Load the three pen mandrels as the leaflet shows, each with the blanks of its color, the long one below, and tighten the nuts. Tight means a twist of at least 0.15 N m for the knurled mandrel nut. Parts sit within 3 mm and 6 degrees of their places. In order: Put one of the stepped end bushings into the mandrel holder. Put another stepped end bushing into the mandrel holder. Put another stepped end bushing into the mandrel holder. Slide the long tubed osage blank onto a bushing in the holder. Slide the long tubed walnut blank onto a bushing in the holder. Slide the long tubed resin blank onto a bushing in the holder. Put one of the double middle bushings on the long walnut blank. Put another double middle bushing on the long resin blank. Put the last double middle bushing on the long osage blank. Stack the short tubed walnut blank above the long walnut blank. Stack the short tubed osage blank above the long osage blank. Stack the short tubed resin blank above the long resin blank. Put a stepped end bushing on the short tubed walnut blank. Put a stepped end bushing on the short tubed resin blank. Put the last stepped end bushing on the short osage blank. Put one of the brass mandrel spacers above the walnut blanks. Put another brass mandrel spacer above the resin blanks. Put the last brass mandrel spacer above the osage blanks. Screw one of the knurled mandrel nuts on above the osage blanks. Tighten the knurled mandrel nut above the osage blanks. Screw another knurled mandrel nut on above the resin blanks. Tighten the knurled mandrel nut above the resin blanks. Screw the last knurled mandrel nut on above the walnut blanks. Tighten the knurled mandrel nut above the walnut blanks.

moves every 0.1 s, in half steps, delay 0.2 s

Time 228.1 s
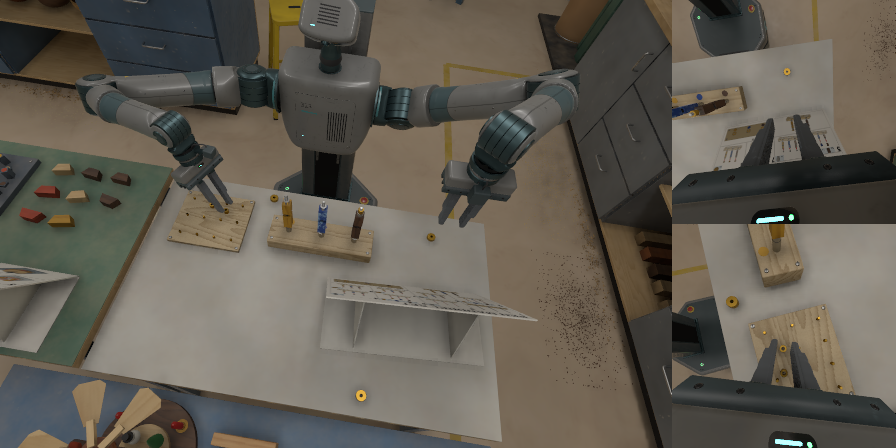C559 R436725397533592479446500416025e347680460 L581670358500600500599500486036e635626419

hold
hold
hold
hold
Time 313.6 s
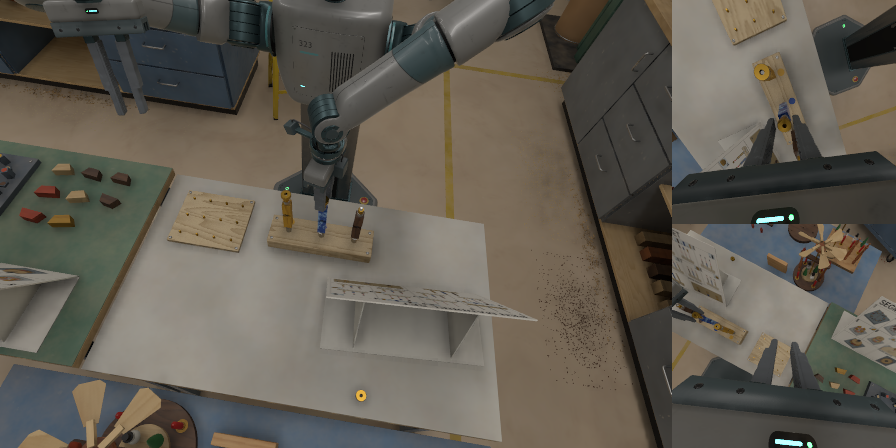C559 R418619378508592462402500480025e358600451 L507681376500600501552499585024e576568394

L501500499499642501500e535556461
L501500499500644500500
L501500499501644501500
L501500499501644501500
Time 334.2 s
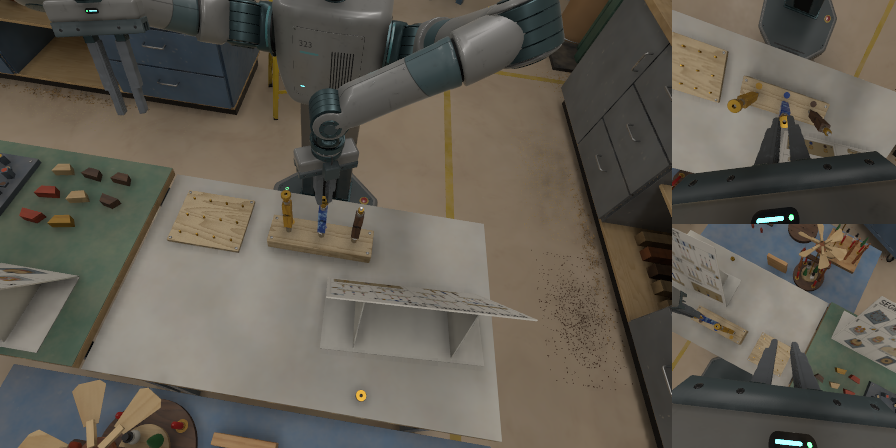C559 R418619378508592462402500480025e358600451 L507679376500600500595500531014e583574390

L501524501500610500500
L501524501500636500500e519562461
L501526501500644500500e518564463
L501524501501648499500e516564464
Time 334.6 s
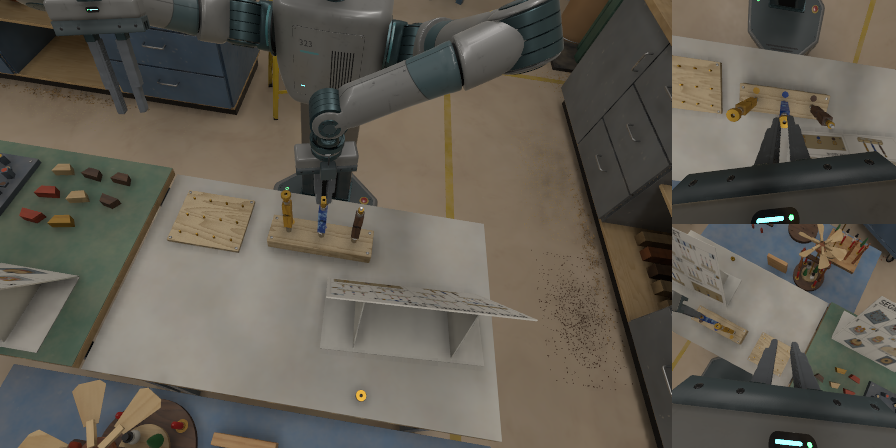C559 R418618378508592462402500480025e358600451 L507679376500600500599500486013e585579386

L503524500503648500500e515564465
L503524500503650500500e515564468
L503524500501650501500e512560471
L501524499500650500500
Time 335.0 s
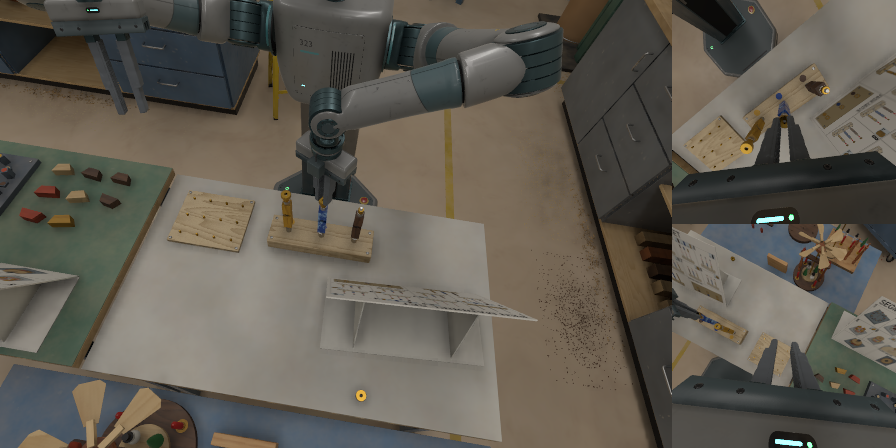C559 R418619378508592462402500480025e358600451 L507679376500600500559500419013e588587382

L501524499500650500500
L500524500500648500500e507558475
L500524500501648501500e507556478
L499524499501648501500e506554479
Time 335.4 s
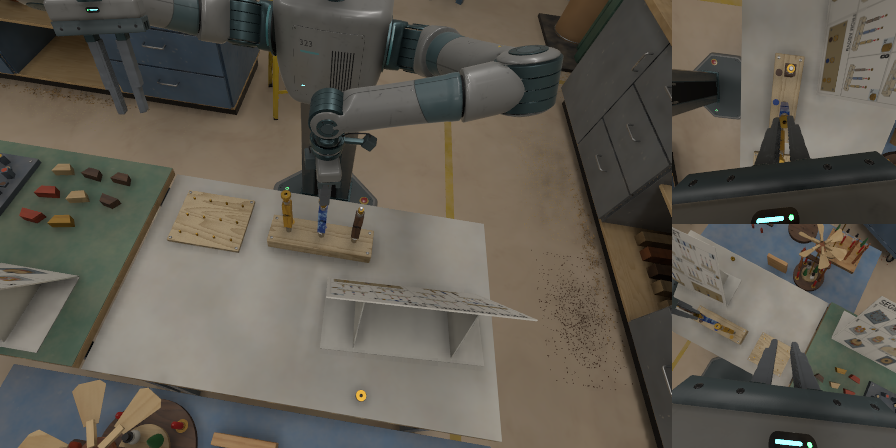C559 R418618378508592462402500480025e358600451 L507679376500600500492500400013e590594379

L499524499501650501500e506554479
L499524499500650500500e503554479
L499524499500650500500e501552480
L497524500500650500500e500552482
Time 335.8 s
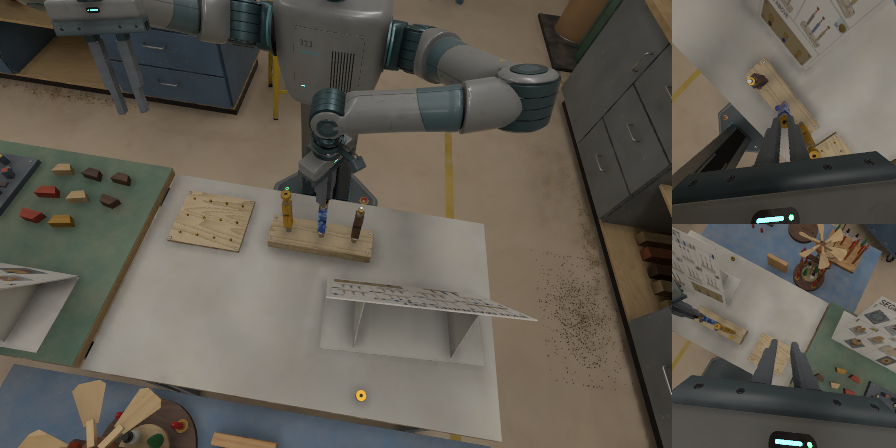C559 R418618378508592462402500480025e358600451 L508679376500600500422500437013e591600377

L497524500501650501500e501552483
L499524501500650500500e500550484
L501524501500642500500e501546486
L501524501500628500500e499542487
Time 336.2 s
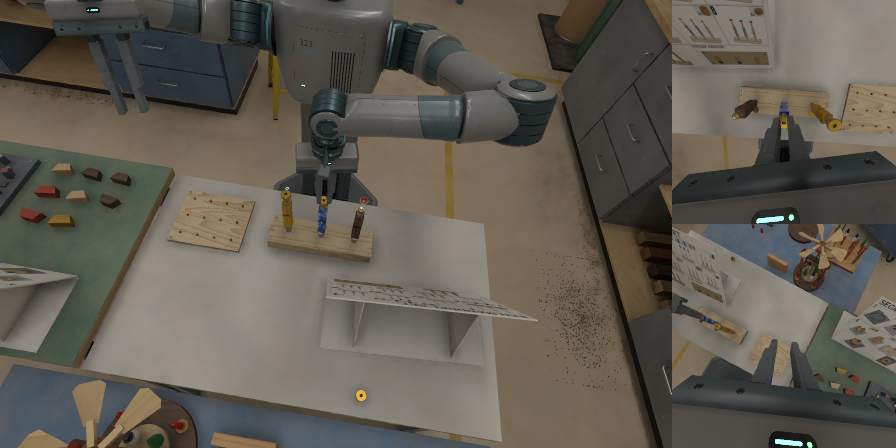C559 R418619378508592462402500480025e358600451 L507679376500600500401500513013e592606375

L504524502501612499500
L504524499500596500500
L504524499500582500500
L504524499500570500500
